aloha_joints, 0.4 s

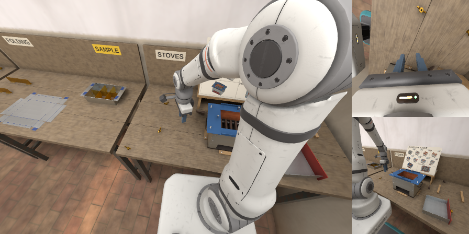R joints -25 9 126 0 46 94, 410 165 154, -1 -1 -100, 93 37 -1, 30. Torso joints 469. Base. Camera -1 157 674, 62 6 -78, 10 -100 0
[-0.443, 0.152, 2.192, -0.004, 0.806, 1.635, 0.27, 0.469, 0.000, 0.000, 0.000]

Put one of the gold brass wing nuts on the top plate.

[-0.617, 0.348, 2.121, 0.006, 0.677, 1.190, 0.27, 0.469, 0.000, 0.000, 0.000]
